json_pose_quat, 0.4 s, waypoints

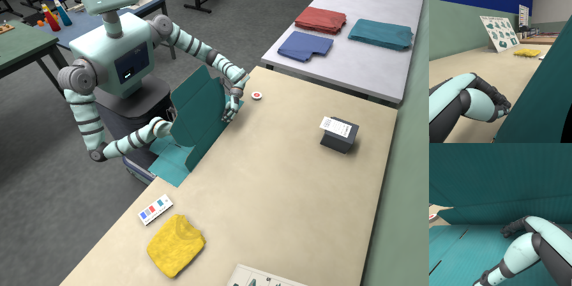R 472 -3 802, -1 84 -54, 100 -3 -7, 81, tips 13 -11 103, 18 88 105, 6 88 106. L 555 72 843, -34 -59 -73, -81 58 -9, 0, tips 11 -39 103, 18 -44 106, 3 -46 105. Base. Camera 936 -530 1579, -36 49 -79, 84 55 -4
{"right": {"position": [0.472, -0.003, 0.802], "rotation": [0.354, -0.642, -0.599, -0.323], "gripper": 0.081, "thumb": [0.013, -0.011, 0.103], "index": [0.018, 0.088, 0.105], "middle": [0.006, 0.088, 0.106]}, "left": {"position": [0.555, 0.072, 0.843], "rotation": [0.303, 0.408, -0.836, 0.205], "gripper": 0.000, "thumb": [0.011, -0.039, 0.103], "index": [0.018, -0.044, 0.106], "middle": [0.003, -0.046, 0.105]}, "base": [0.000, 0.000, 0.000]}

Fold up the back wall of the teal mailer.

{"right": {"position": [0.473, -0.003, 0.799], "rotation": [0.375, -0.637, -0.586, -0.333], "thumb": [0.013, -0.012, 0.103], "index": [0.018, 0.089, 0.105], "middle": [0.002, 0.089, 0.106]}, "left": {"position": [0.614, 0.127, 0.836], "rotation": [0.299, 0.420, -0.814, 0.266], "thumb": [0.012, -0.041, 0.102], "index": [0.018, -0.042, 0.104], "middle": [0.003, -0.046, 0.104]}}
